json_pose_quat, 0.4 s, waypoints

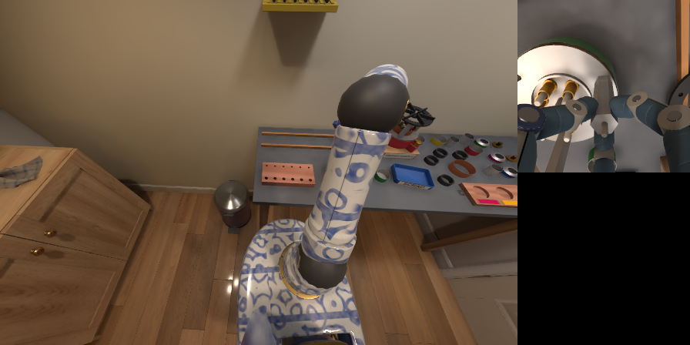R 472 -251 127, 1 0 -100, 66 -76 1, 12, tips 0 -14 145, 12 7 145, -12 8 145. Base. Camera 11 148 671, 56 -3 -83, -5 -100 0
{"arm": {"position": [0.472, -0.251, 0.127], "rotation": [0.003, 0.937, 0.350, 0.004], "gripper": 0.012, "thumb": [0.000, -0.014, 0.145], "index": [0.012, 0.007, 0.145], "middle": [-0.012, 0.008, 0.145]}, "base": [0.000, 0.000, 0.000]}

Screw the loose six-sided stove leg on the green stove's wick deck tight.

{"arm": {"position": [0.471, -0.252, 0.126], "rotation": [0.003, 0.992, 0.125, 0.003], "gripper": 0.026, "thumb": [0.000, 0.013, 0.127], "index": [-0.023, -0.012, 0.114], "middle": [0.021, -0.012, 0.114]}}
